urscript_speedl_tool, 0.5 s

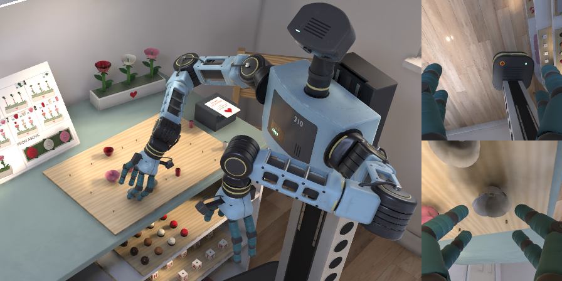R -151 1156 1248, -45 87 -22, 46 0 -89, 53, tips 18 -35 131, 19 35 131, -19 35 131, -19 -35 131. L 113 903 847, 0 100 0, -49 0 87, 112, tips 19 66 131, 19 -66 131, -19 -66 131, -19 66 131. Base. Camera 2012, 5 61 79, 100 -8 0

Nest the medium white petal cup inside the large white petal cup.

speedl(in_tool([0.003, -0.001, 0.004, 0.00, 0.00, 0.00]), a=5) # right
rq_move(132) # right
set_thumb([0.000, 0.000, 0.000]) # right
set_index([0.000, 0.000, 0.000]) # right
set_middle([0.000, 0.000, 0.000]) # right
set_ring([0.000, 0.000, 0.000]) # right
speedl(in_tool([0.000, 0.000, 0.000, 0.00, 0.00, 0.00]), a=5) # left
rq_move(0) # left
set_thumb([0.000, 0.000, 0.000]) # left
set_index([0.000, 0.000, 0.000]) # left
set_middle([0.000, 0.000, 0.000]) # left
set_ring([0.000, 0.000, 0.000]) # left
set_base([0.000, 0.000, 0.000])
